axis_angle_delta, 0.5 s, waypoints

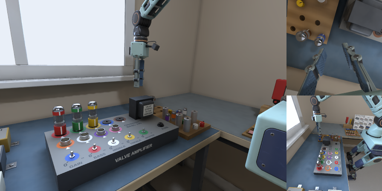R 629 -40 184, 0 1 -100, -57 82 1, 44. Base. Camera 51 382 297, 76 -60 -24, -61 -79 5

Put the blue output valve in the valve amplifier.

position: 1.7 -5.0 -3.9; rotation: -0.04 -0.01 1.00 8.9
base: 0.0 0.0 0.0
